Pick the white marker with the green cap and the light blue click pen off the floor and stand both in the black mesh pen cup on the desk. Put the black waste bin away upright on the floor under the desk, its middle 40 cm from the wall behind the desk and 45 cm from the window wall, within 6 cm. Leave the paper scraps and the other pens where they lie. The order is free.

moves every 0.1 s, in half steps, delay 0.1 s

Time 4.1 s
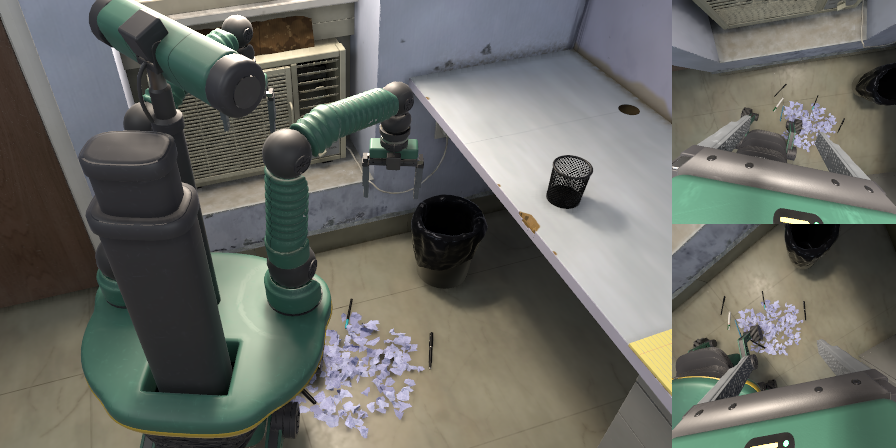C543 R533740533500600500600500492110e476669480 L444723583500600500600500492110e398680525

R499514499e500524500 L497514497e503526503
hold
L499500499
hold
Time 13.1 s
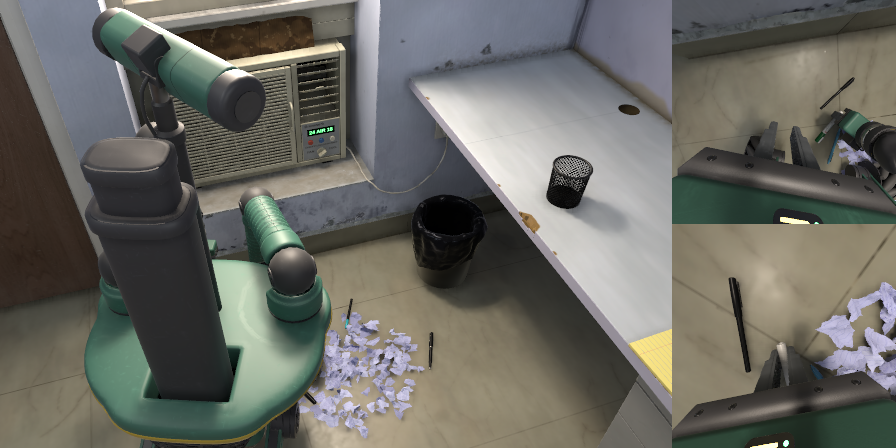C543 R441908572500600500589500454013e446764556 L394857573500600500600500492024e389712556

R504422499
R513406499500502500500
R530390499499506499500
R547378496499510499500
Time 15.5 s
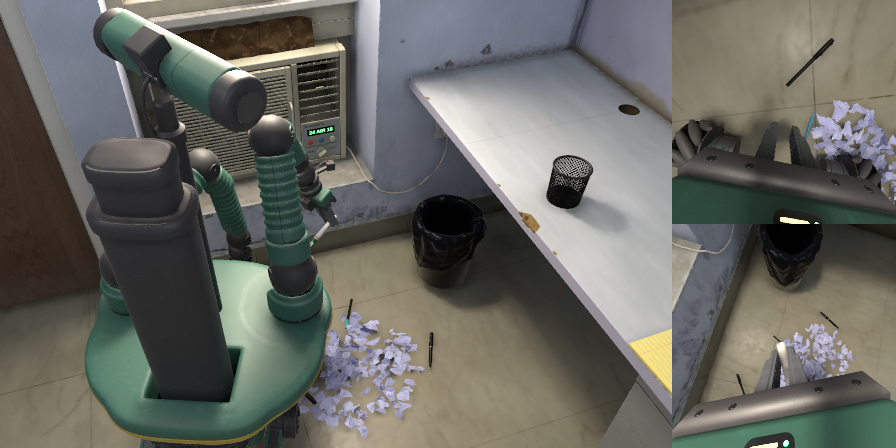C543 R496801576534593512569484429013e466681513 L426876562499599489600501493021e414732556

Le473506515
Le473506515
R500498500 Le469506517
R511484500503502497500 L508504497
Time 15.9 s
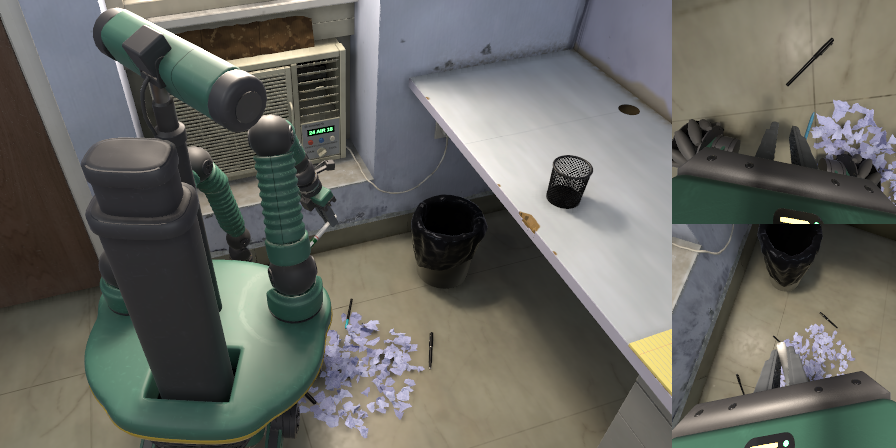C543 R496801576534593512569484429013e466681513 L426876562499599489600500493021e408732559

R542440503507506490500 L533526482497500500500e508538506
R574400503510508482500 L555546468494500500500e528558500
R589384502513510479500 L558554462494498500500
R593382498513510479500 L553554459494500500500
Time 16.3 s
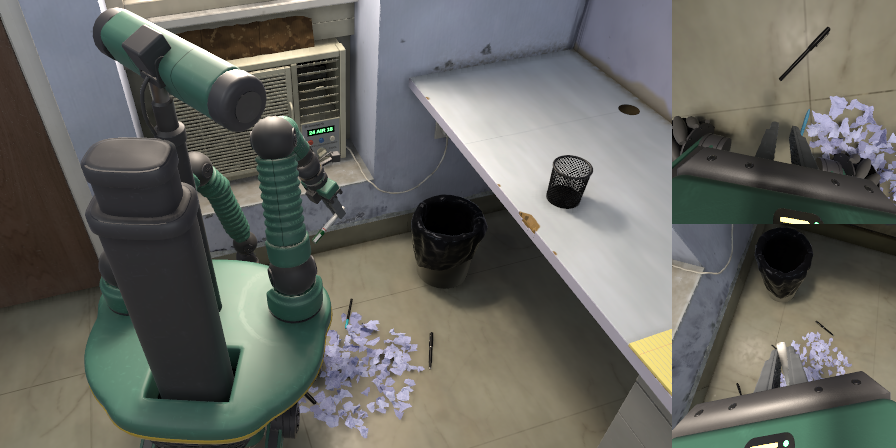C543 R505790576540590515565483426013e468678507 L433881558499599487600500493021e409739560

R596382495513512476500 L544554459
R598384493513512476500 L536552462499500499500e527556487
R598384491514510477500 L527542470499500499500e514550492
R599384486516510476500 L518526479e503534497
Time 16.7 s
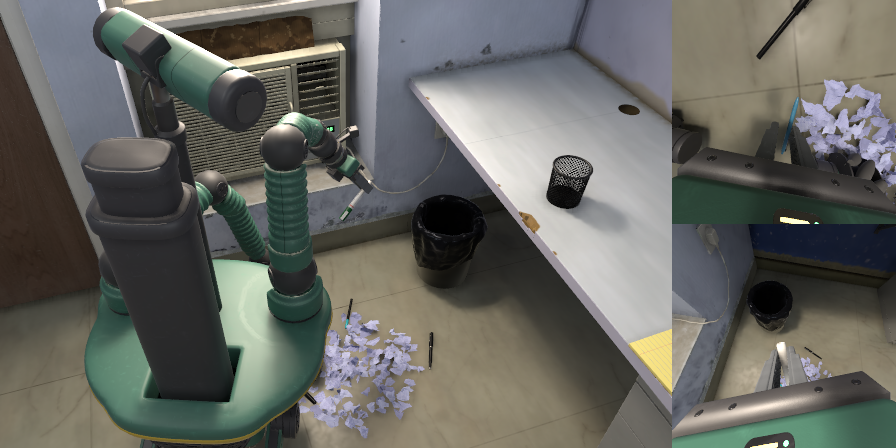C543 R524766576555582520557481420013e475676494 L442893550498599484600501493021e417752557

R599386481516510476500 L510510490e501516499
R599390478517510477500 L501502496
R601390474516508479500
R601392468516508479500
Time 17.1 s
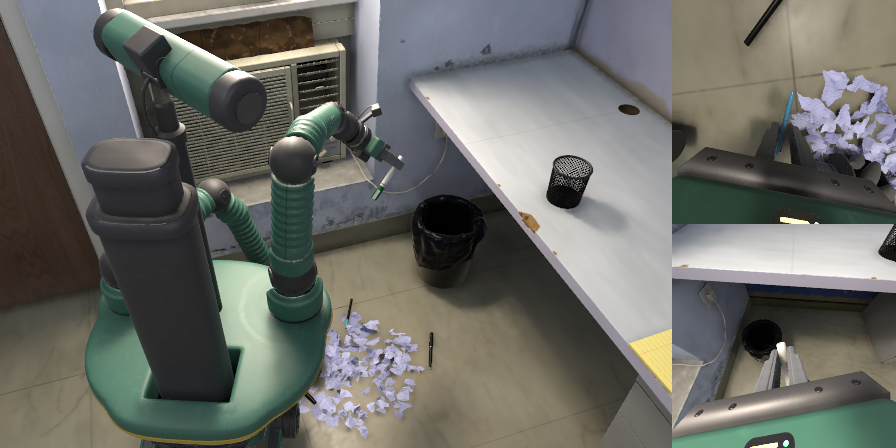C543 R543746573566571523550482415013e479675483 L445897547498599483600500493021e417757557

R601394465517508477500
R601396459517508477500
R601398457517506477500
R599402452517506480500
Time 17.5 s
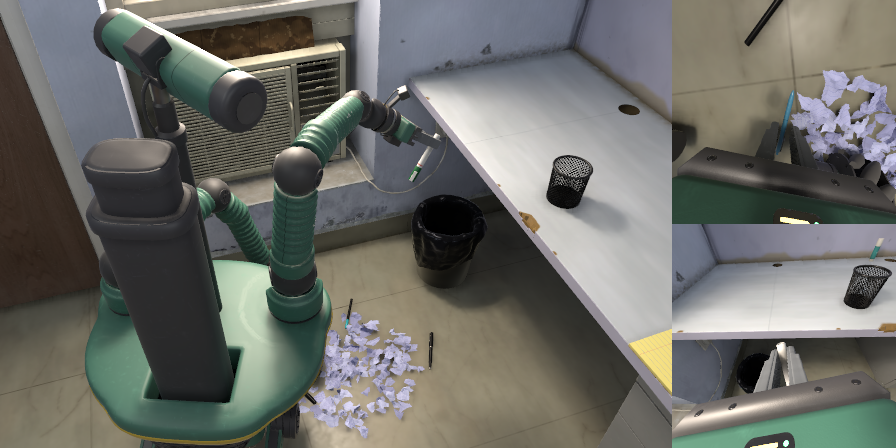C543 R567722565578556527541486410013e481676475 L445897547499599483600500493021e417757557

R599404450517506480500
R599404447518506479500
R601406445518504479500
R599408444517504480500
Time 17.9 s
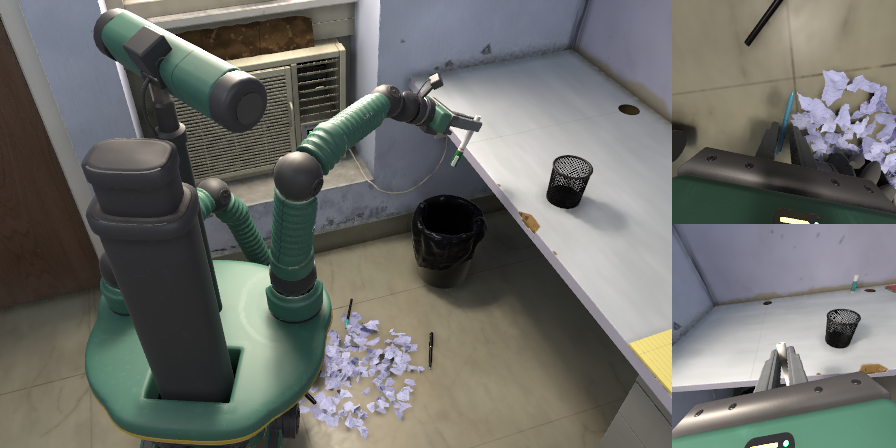C543 R588702555586541530536492407013e482676473 L445897547499599483600500493021e417757557

R601412442517504480500
R587422448516502482500
R550448468
R514476489504500496500
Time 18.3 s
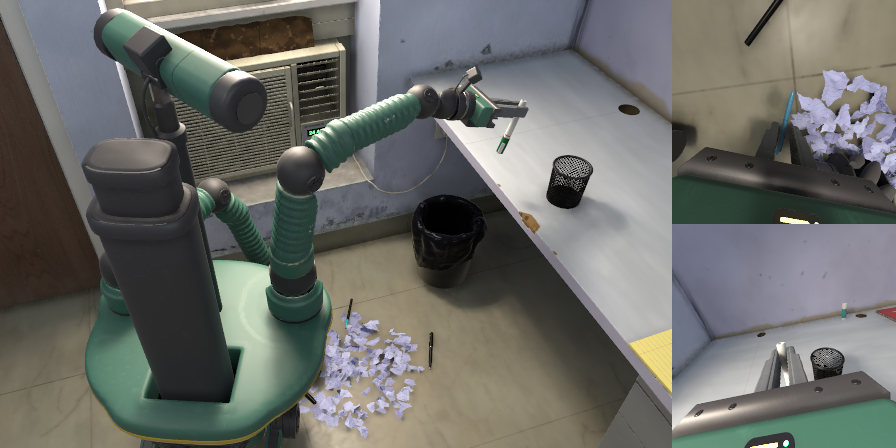C543 R609685543591527532533499406013e483676477 L445897547499599483600500493021e417757557

R500494500
hold
hold
hold
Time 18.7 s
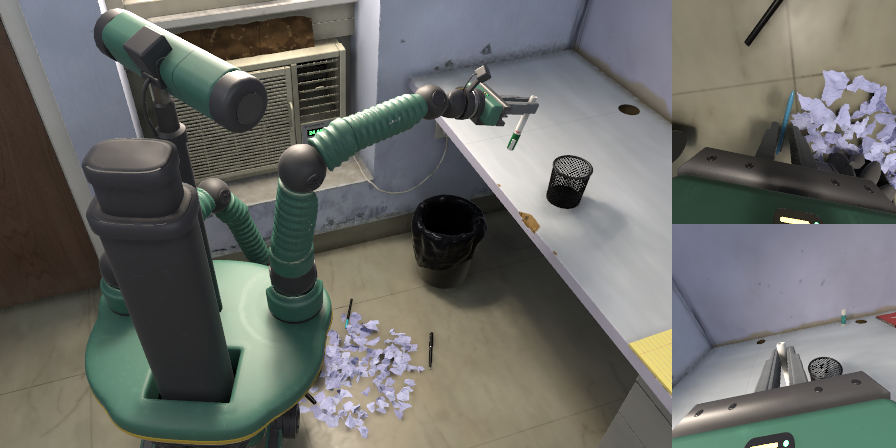C543 R611683542591524532533500406013e483676478 L445897547499599483600500493021e417757557

hold
R493496499
hold
R494496497
hold
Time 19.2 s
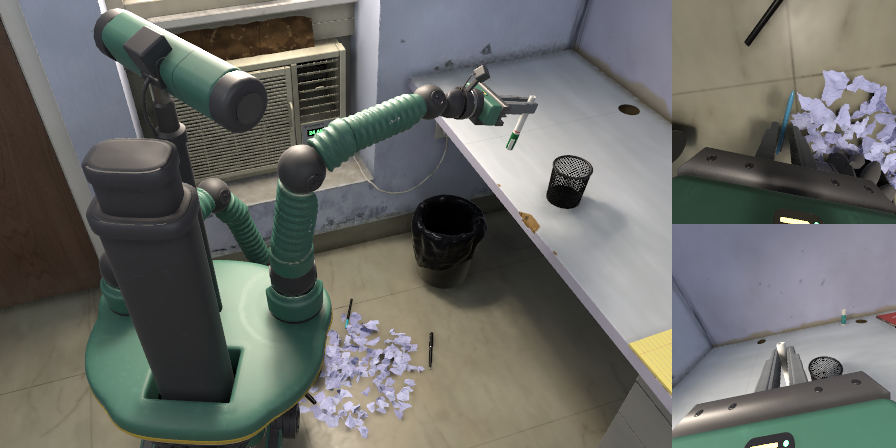C543 R611683542591525532533500406013e483676478 L445897547499599483600500493021e417757557

hold
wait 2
Le487504507
hold
L499504493e489510506
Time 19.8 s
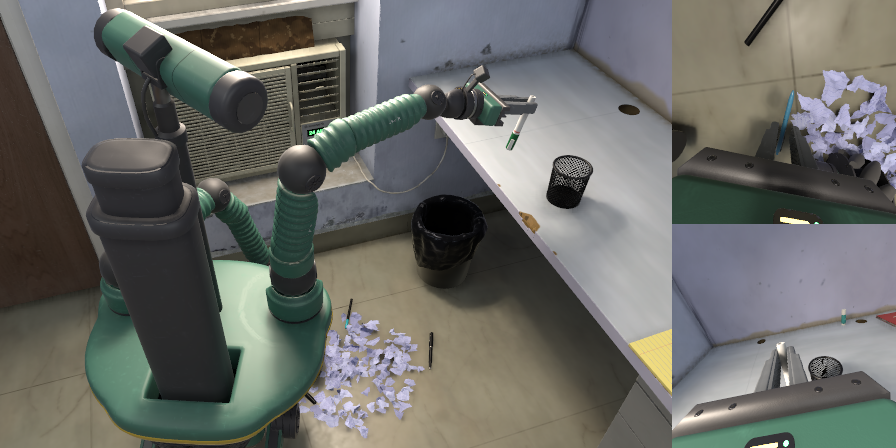C543 R611683542591525532533500406013e483676478 L445897547499599483600500493021e417757557

L499514479e503516497
L499520473499498499500e511518492
L499522473e513520490
L499524479500500500500e509526492
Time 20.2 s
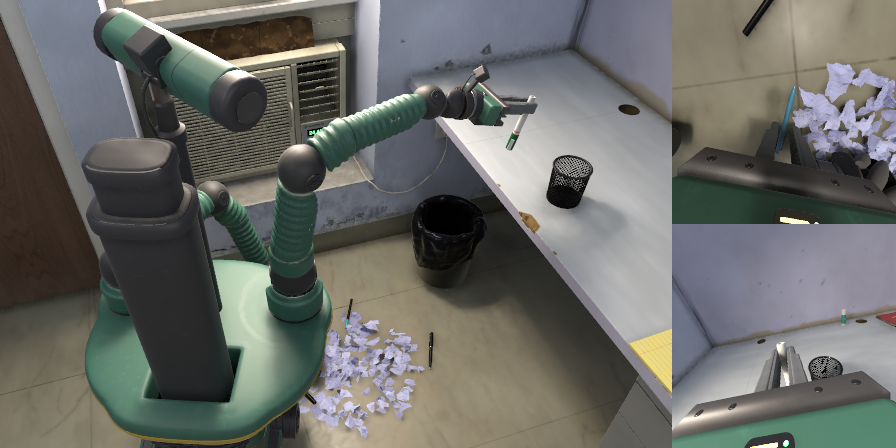C543 R611683542591525532533500406013e483676478 L444900544499598483600500494021e417760557

L499526487e499528496
L500524494
L500520497
L500512497
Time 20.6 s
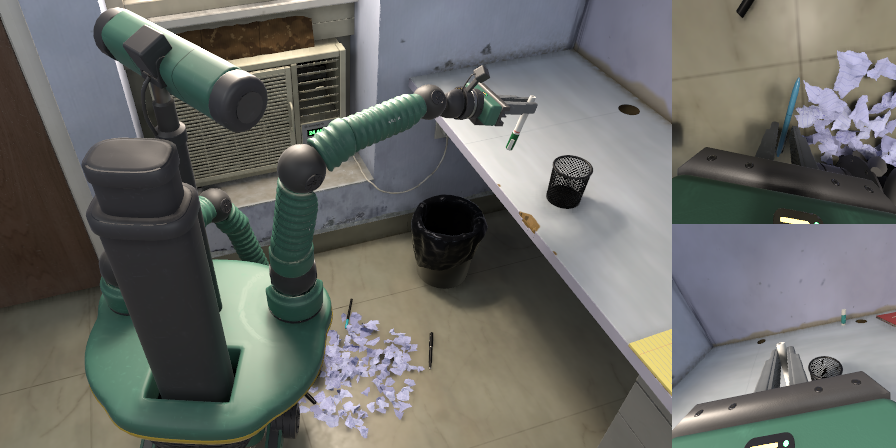C543 R611683542591525532533500406013e483675478 L444906541499598482600500494021e417766556

L500504500500500500479
hold
hold
hold
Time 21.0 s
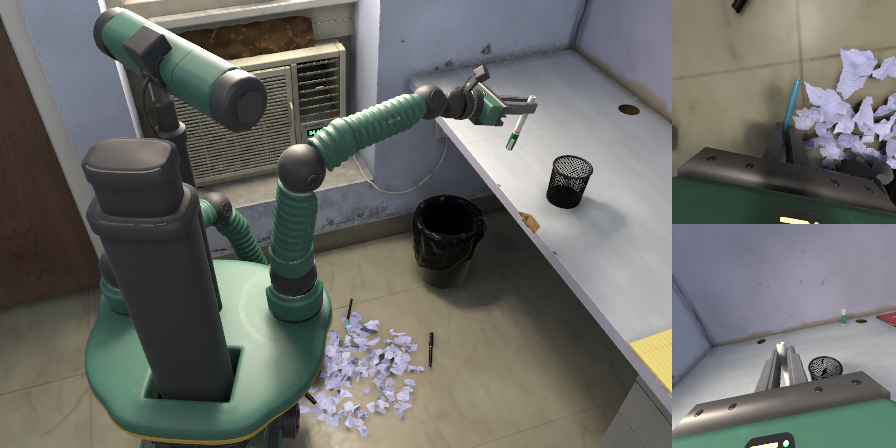C543 R611683542591525532533500406013e483675478 L444908540499598482600500494009e417768556

hold
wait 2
L499486504
L497466508
L497448523
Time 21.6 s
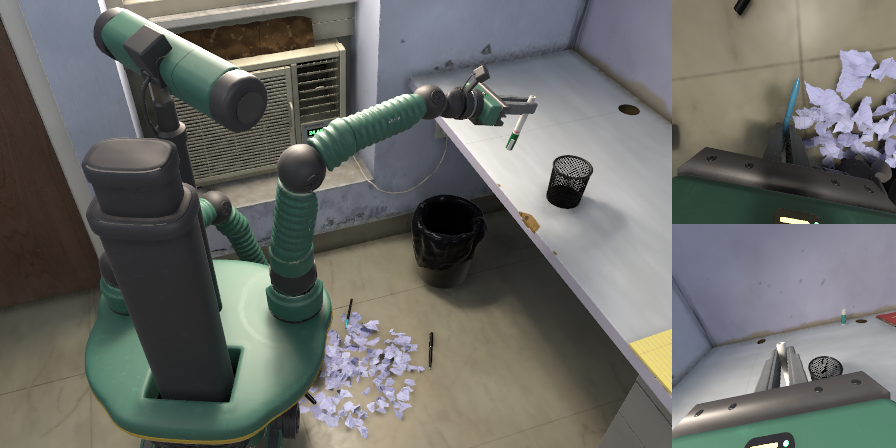C543 R611683542591525532533500406013e483675478 L444906541499598482600500494008e417767556

L496436541
L495426558500500500500
L497416571503502500500
L500404579506504500500
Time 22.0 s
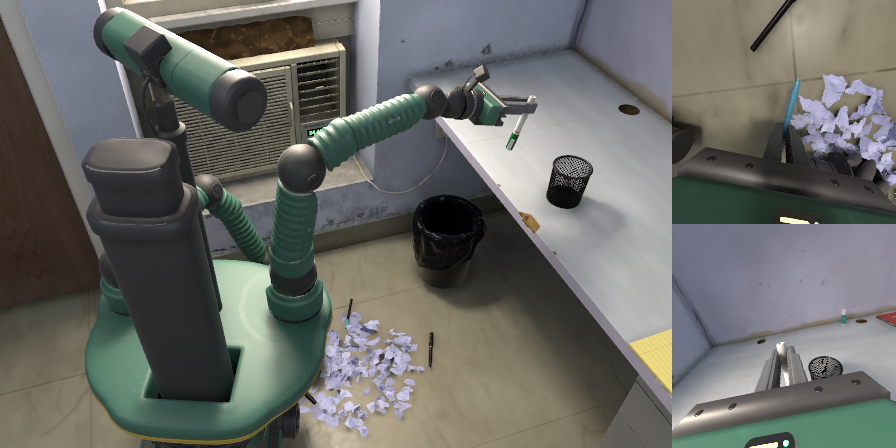C543 R611683542591524532533500406013e483675478 L443892551499599483600500494008e412756560

L504392583507508499500e449428517
L508386582507510499500
L512382578508512500500
L519378574513514499500
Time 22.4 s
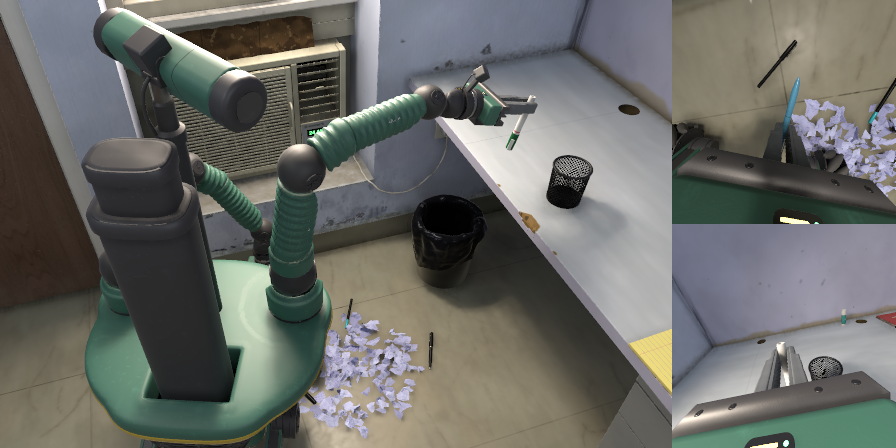C543 R611683542591524532533500406013e483675478 L444870568499599489599500488008e402740563

L524374569520516497500
L529372564528518494500e490408467
L534372560535520493500
L538370555538522490500
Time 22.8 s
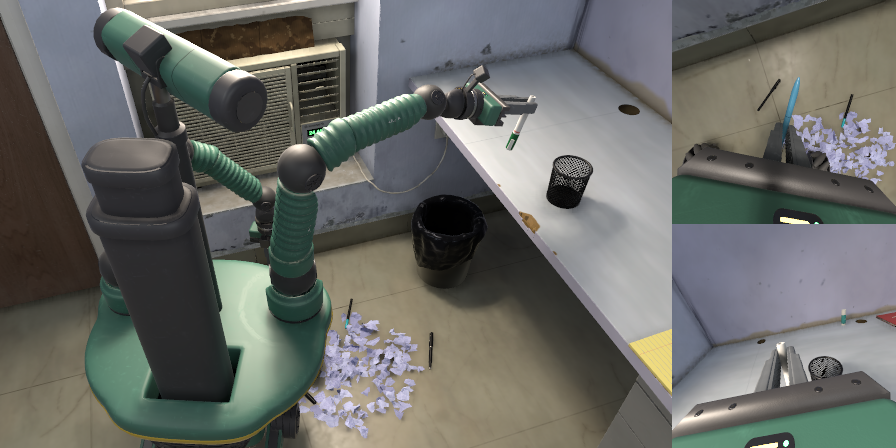C543 R611683542591525532533500406013e483675478 L449844582502600505597500476008e398722559

L542368551538524487500
L545368545534524486500
L549366538533524485500e479432448
L552366530533526485500e475440449
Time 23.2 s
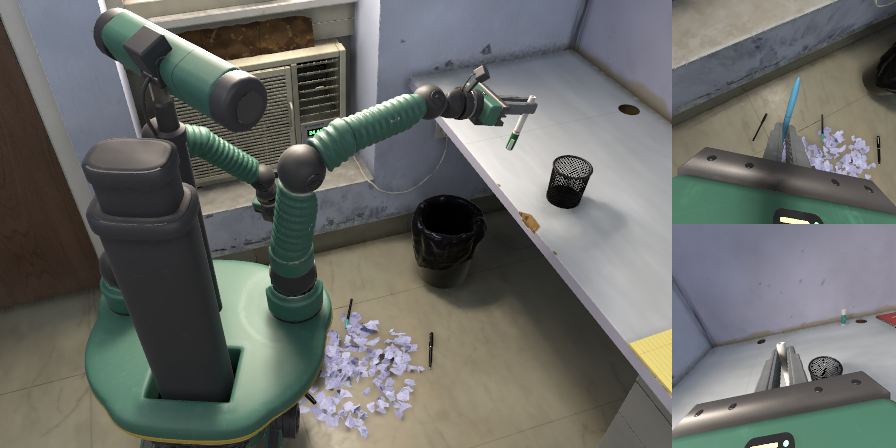C543 R611683542591525532533500406013e483676478 L459817592514594530592499460008e397703547

L555366524531528483500
L558366521530530482500
L561366516528530480500
L564366510526530477500
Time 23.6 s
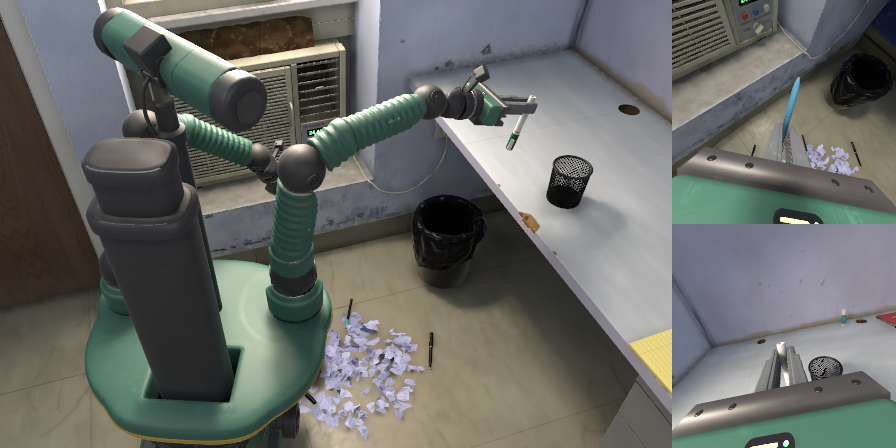C543 R611683542591524532533500406013e483675478 L471789598533583545581500441008e391691536

L565364506524530476500
L566366502524532476500
L569366496523534475500e460496503
L571366492520534472500e455510522
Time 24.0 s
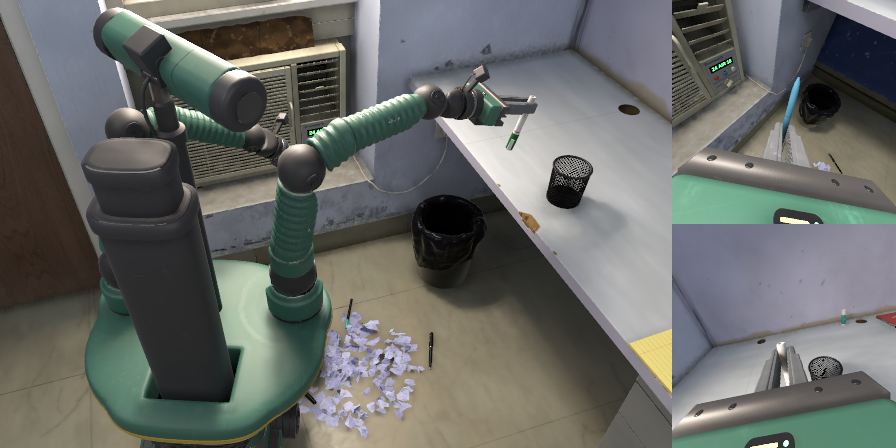C543 R611683542591524532533500406013e483675478 L483764598553570549568500427008e385685529

L569366490519534470500
L572366488517536469500
L572366485514536469500
L571364483513536468500
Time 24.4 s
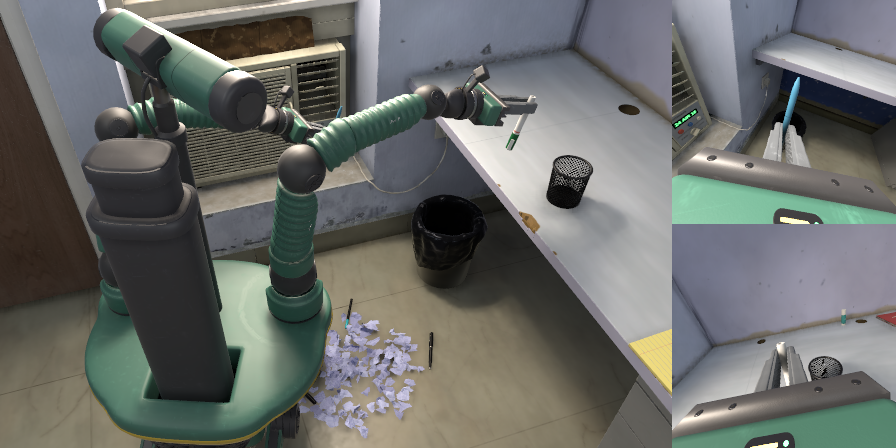C543 R611683542591525532533500406013e483676478 L500733596578548539545500411008e376689536

L569364479511538466500
L569364479509538466500
L567366479506538466500
L550404485504528473500
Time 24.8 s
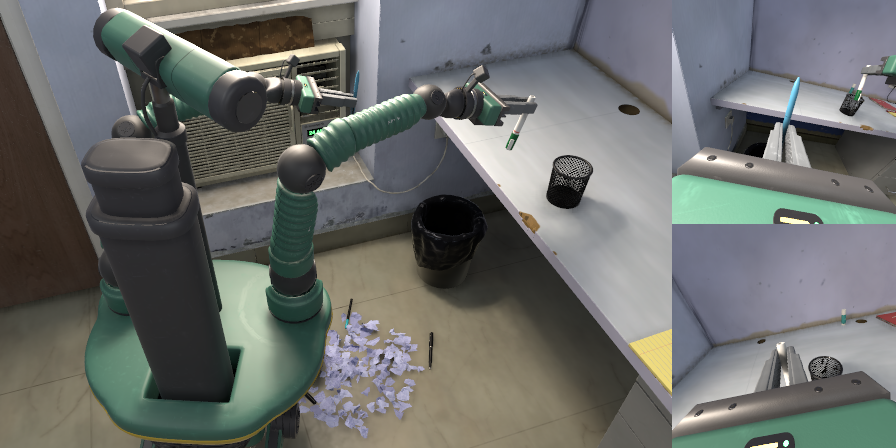C543 R611683542591525532533500406013e483676478 L515705592595527518519500402008e377704552

L523458494501514484500
L506490497500504494500
hold
hold
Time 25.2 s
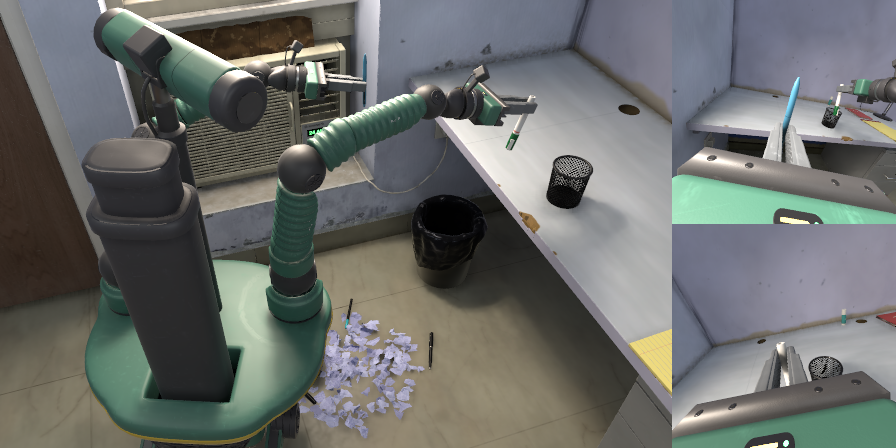C543 R611683542591525532533500406013e483676478 L520696590598517509509500400008e385713558

hold
hold
L497500497
hold
hold
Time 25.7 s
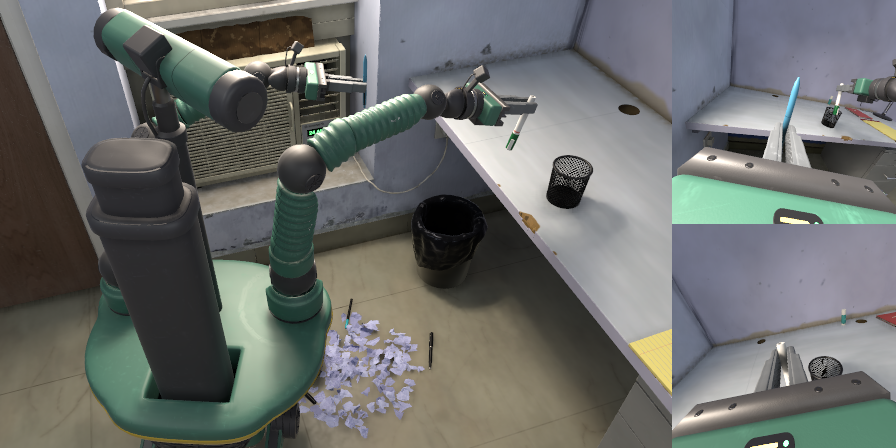C543 R611683542591525532533500406013e483676478 L520696590598518509509500400008e385713558

hold
E491490
E470466
E445437
E428417
